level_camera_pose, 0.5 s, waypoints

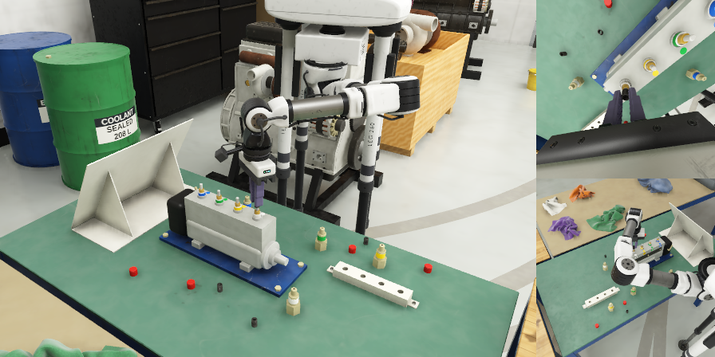R -22 596 967, 0 100 1, -44 -1 90, 13. Base. Camera 809, 1 48 87, 100 -1 0
R495649492500600501456499590013 B500500500

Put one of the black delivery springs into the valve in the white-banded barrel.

R495652492500600501456499590000
